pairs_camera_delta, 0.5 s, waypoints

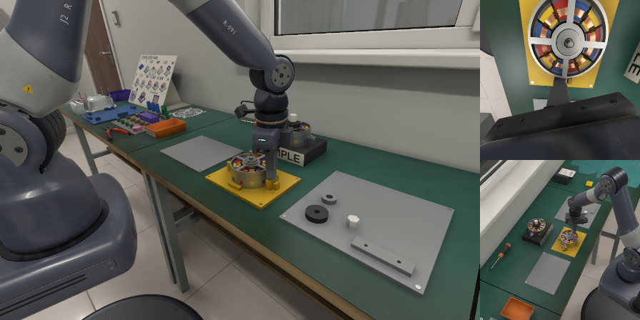R 73 31 577, 6 89 45, 42 -43 80, 0. Base. Camera 343, -6 -89 -45

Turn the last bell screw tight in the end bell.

position x=-3 y=-4 z=+0 rotation rx=+1.0 ry=+15.7 rz=+8.1 | base forward=+0 left=+0 turn_left=+0.0
